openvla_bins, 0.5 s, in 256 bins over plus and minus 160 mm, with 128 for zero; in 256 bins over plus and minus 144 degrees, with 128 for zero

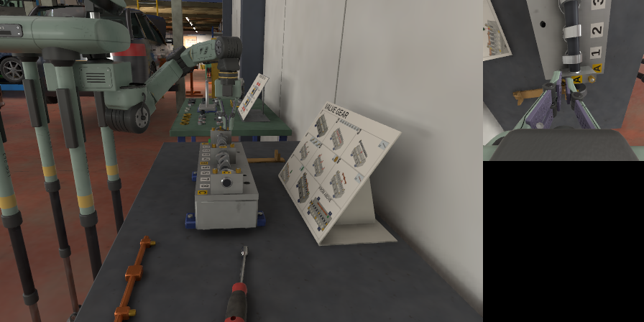R -45 -126 1088, -2 94 33, -100 -3 2, 6. Base. Camera 418, 2 -94 -33

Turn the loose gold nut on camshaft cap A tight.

129 128 129 127 177 145 1 128 128 128
